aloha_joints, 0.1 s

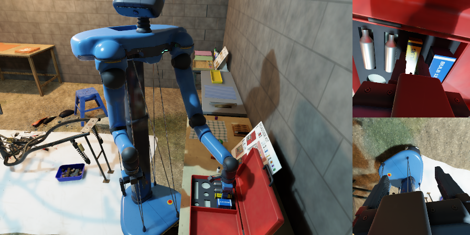R joints 18 -20 127 0 -106 2, 299 -284 95, 0 0 -100, -34 -94 0, 94. L joints -14 32 53 1 -85 58, 600 81 33, -1 -1 -100, 70 -72 0, 23. Torso joints 801. Base. Camera 1003 -642 980, -64 58 -51, 66 75 2
[-0.251, 0.552, 0.926, 0.013, -1.482, 1.018, 0.24, 0.314, -0.356, 2.221, 0.002, -1.857, 0.035, 1.00, 0.801, 0.000, 0.000, 0.000]

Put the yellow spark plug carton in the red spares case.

[-0.251, 0.554, 0.919, 0.012, -1.479, 1.018, 0.35, 0.313, -0.356, 2.221, 0.002, -1.857, 0.036, 1.00, 0.801, 0.000, 0.000, 0.000]
